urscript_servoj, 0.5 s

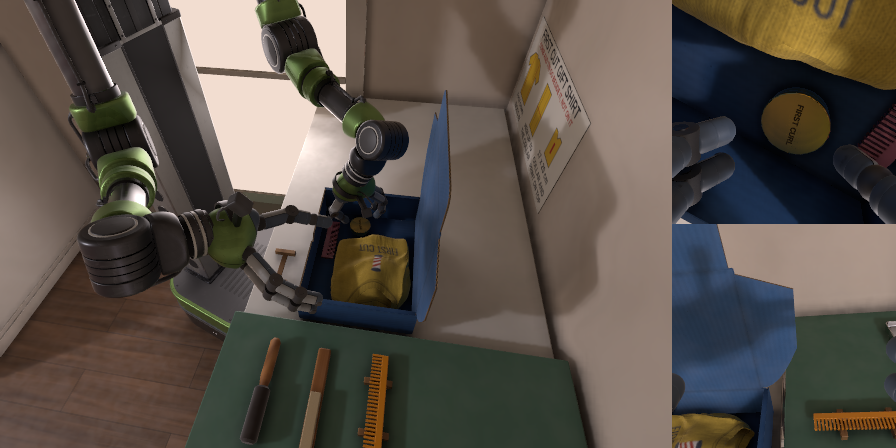R joints 35 8 103 79 -104 31, 594 -316 301, 87 37 -34, 39 -92 0, 117, tips 0 -67 146, 12 66 147, -12 66 147. L joints -27 25 63 25 -104 75, 520 -18 59, 5 23 -97, -73 -65 -20, 56, tips 0 37 145, 12 -36 146, -12 -36 146. Torso joints 719. Base. Camera 773 -562 730, -33 56 -76, 87 49 -2
servoj([0.6084, 0.1316, 1.7945, 1.3766, -1.8125, 0.5344]) # right
rq_move(19) # right
set_thumb([0.000, -0.067, 0.146]) # right
set_index([0.012, 0.066, 0.147]) # right
set_middle([-0.012, 0.066, 0.147]) # right
servoj([-0.4722, 0.4423, 1.0996, 0.4354, -1.8186, 1.3129]) # left
rq_move(141) # left
set_thumb([0.000, 0.037, 0.145]) # left
set_index([0.012, -0.036, 0.146]) # left
set_middle([-0.012, -0.036, 0.146]) # left
set_torso([0.719])
set_base([0.000, 0.000, 0.0000])

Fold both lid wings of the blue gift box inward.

rq_move(20) # right
servoj([-0.5257, 0.3478, 1.4167, 0.2986, -1.8837, 1.4600]) # left
set_thumb([0.000, 0.038, 0.145]) # left
set_base([0.000, 0.000, -0.0004])
